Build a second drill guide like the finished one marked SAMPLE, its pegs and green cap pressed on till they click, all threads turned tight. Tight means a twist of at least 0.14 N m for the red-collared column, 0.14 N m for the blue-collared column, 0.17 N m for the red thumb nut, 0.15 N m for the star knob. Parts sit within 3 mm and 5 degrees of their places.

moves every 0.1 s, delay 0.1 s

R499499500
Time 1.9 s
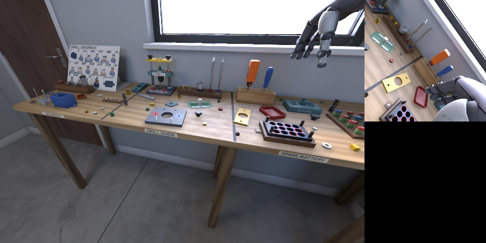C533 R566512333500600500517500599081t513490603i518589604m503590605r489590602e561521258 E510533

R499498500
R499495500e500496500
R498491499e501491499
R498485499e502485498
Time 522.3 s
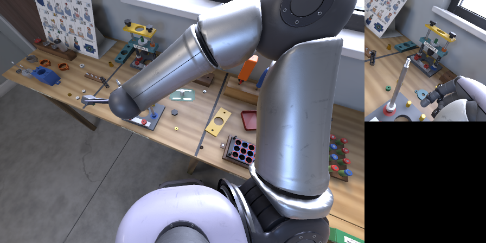C563 R451601321459591506516500599026t513513605i513565605m505537562r492533555e529521295 E494563

hold
hold
R505490500t500504499i500497500
R513482502t500508499i500494499m500500498r500501498
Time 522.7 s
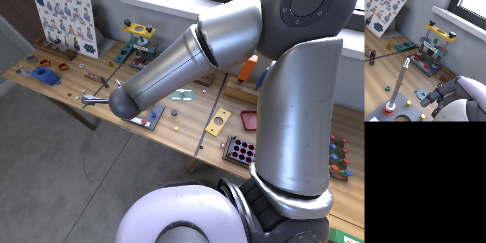C563 R451601321459591506516500599026t513513605i513565605m505537562r492533555e529521295 E494563

R530478505t500503500i500498500m500500501r500501500
R546481507500501500500t500499500i500501500r500500501
R563489510500502500500
R573497512
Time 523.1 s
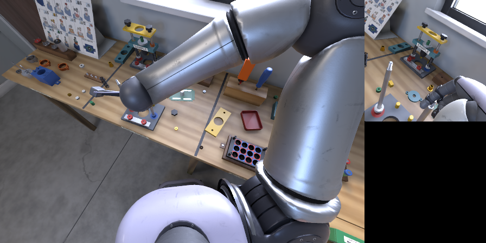C563 R461595323459591506516500599021t513516604i513563605m505537562r492534555e538519292 E494563

R579504513500503500500
R581508512500504500500
R581511512500505499500
R581511512500506499500e574529470
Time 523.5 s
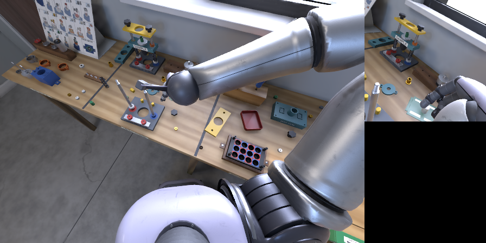C563 R486596328459591508520500598023t513515604i513564605m505537563r492534556e561520287 E494563

R581511512500507499500
R581512512500509500500
R580512511500510500500e567558456
R578512510500511500500e566585454
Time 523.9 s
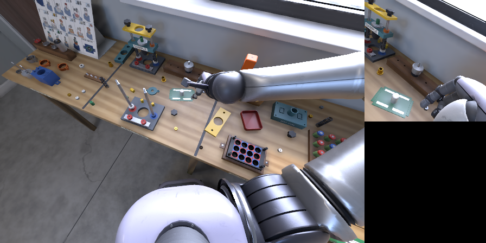C563 R513600332460591511527500596023t513515604i513564605m505537563r492534556e585530277 E494563

R577512508500512499500e558611451
R578513506499513499500e540622449
R580513503499515499500e520614446
R580513500499517499500e505596446
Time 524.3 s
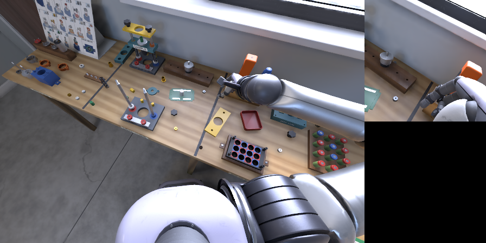C563 R537603335461591517539500592023t513515604i513564605m505537563r492534556e604560262 E494563

R580513496499519499500
R581512494499521499500
R580511491500522499500
R578511489500523499500
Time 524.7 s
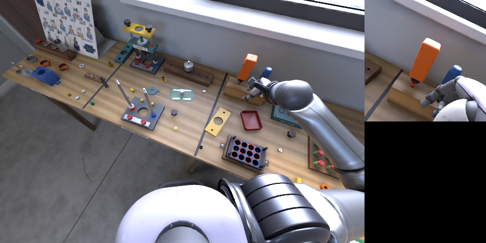C563 R562607335465591523556500583023t513515604i513564605m505537563r492534556e604588246 E494563

R577510486500524499500
R575510483499525499500e486523471
R573510482499525499500e486521476
R571510481500526499500e488516479
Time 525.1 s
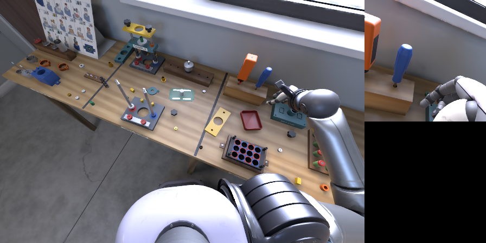C563 R587611331472591531575500566023t513515604i513564605m505537563r492534556e600598234 E494563

R570510480500526499500e490511483
R570510480500526499500e493507487
R569509480500527499500e495505492
R569510481500527499500e497503496
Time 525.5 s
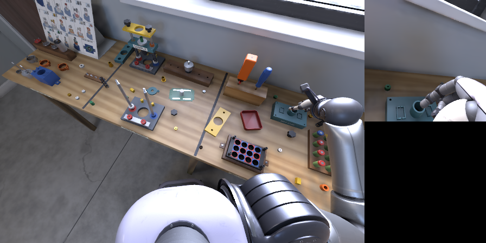C563 R610614325482591537591500542023t513515604i513564605m505537563r492534556e596603228 E494563

R569510481500527500500e499501500
R569510481500526500500e501499503
R569512482499525500500e503498506
R569514483499523499500e504497510
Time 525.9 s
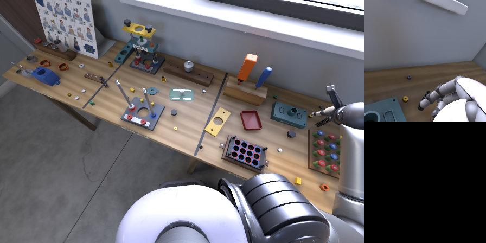C563 R632617319493591541599501514023t513515604i513564605m505537563r492534556e596603227 E494563

R564517486500521499500
R556520491500517499500
R541524498500513499500
R526525503500508499500
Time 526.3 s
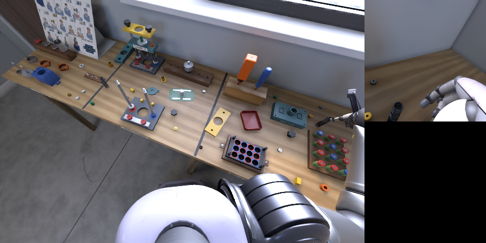C563 R653623315502591541600501492023t513515604i513564605m505537563r492534556e597602231 E494563

R512520505500505499500
hold
hold
hold
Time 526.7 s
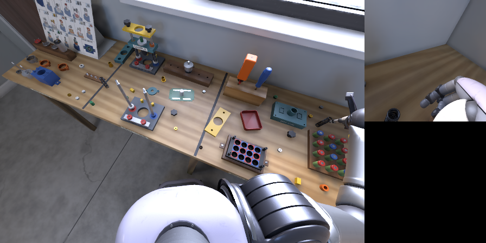C563 R658629316506591541599500487023t513515604i513564605m505537563r492534556e598601233 E494563

hold
hold
R499499500
hold
R498499500
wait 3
R499507504
R499515507
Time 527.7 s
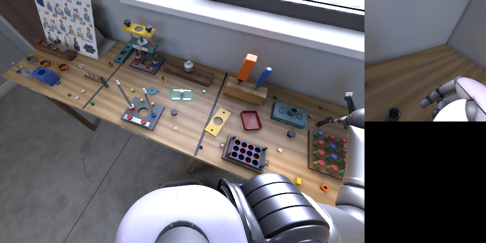C563 R658630316506591541599500486023t513515604i513564605m505537563r492534556e598601234 E494563

R499525511e500503509
R499531513e499505512
R500533514
R500532514
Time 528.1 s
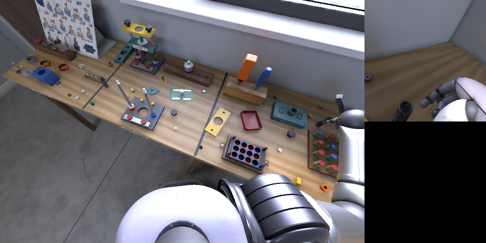C563 R658638319506591540599500486023t513515604i513564605m505537563r492534556e598602236 E494563

R501526512e504495512
R500520509e506492510
R500512505
hold
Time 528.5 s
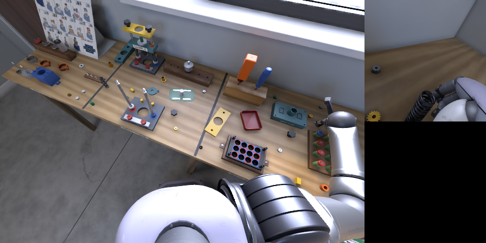C563 R658646323506591540599500486023t513515604i513564605m505537563r492534556e598602239 E494563

hold
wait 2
Rt500505500i500496500
hold
Ri500496500
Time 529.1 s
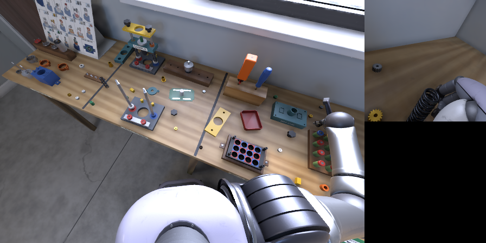C563 R658647323506591541599500486022t513515604i513563605m505537563r492534556e599601240 E494563

Rt500504500i500496500
Rt500504500i500496500
Ri500496500
Rt500504500i500496500
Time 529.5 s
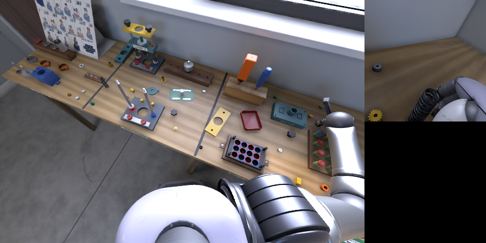C563 R658647323506591541599500486014t513521604i513558605m505537563r492534556e599601240 E494563

Rt500504500i500496500
Ri500496500
Rt499500500i500499500
Rt500503499i501496499m500500499r500500499
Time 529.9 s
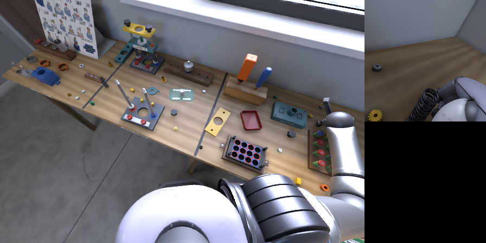C563 R658647323506591541599500486009t513524605i513554606m505537563r492534556e599601240 E494563

Rt500505498i501495498m500500497r500500497
R498493501t500507498i500494498
R498481501500499500500i500495499m500500497
R491469501500498500500m500500497r500500498
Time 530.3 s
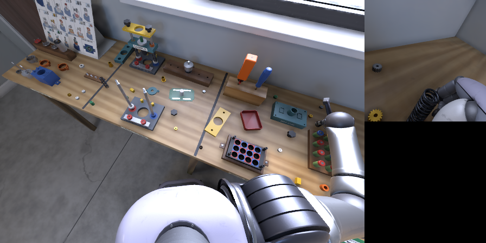C563 R658647323506591541599500486008t513525604i513553605m506537560r492534553e599601240 E494563

R482462502500496500500r500500498
R466461503500494500500t501505499m500500497e499499488
R449463504500492500500e497503486
R436468505500490500500r500501499e495506485
